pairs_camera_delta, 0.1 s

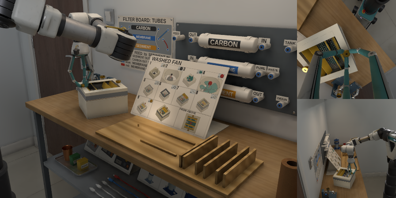R -312 -70 1370, 0 95 32, -87 -15 47, 20, tips 0 -16 199, 14 8 199, -14 8 199. Base. Camera 513, -1 -95 -32

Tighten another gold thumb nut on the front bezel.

position x=+0 y=-1 z=+0 rotation rx=+0.1 ry=+0.6 rz=+0.2 grip=-4 thumb thumb_x=+0 thumb_y=+0 thumb_z=+0 index index_x=-1 index_y=-1 index_z=-1 middle middle_x=+0 middle_y=-1 middle_z=+0 | base forward=+0 left=+0 turn_left=+0.0
